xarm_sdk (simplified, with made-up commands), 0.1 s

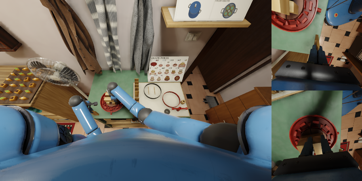R 444 188 147, 0 8 -100, -100 3 0, 29. L 319 381 176, 0 0 -100, -100 -2 0, 8. Base. Head 0 61. Camera 96 0 936, 49 0 -87, 0 -100 0
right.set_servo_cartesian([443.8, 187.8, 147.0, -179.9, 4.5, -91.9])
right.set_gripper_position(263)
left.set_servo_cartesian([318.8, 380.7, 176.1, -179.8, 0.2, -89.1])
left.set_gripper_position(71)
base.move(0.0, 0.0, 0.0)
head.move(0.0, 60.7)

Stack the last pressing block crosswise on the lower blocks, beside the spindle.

right.set_servo_cartesian([444.1, 187.9, 145.7, -180.4, 4.5, -91.9])
right.set_gripper_position(362)
left.set_servo_cartesian([319.1, 380.6, 176.3, -179.8, 0.2, -89.1])
left.set_gripper_position(0)
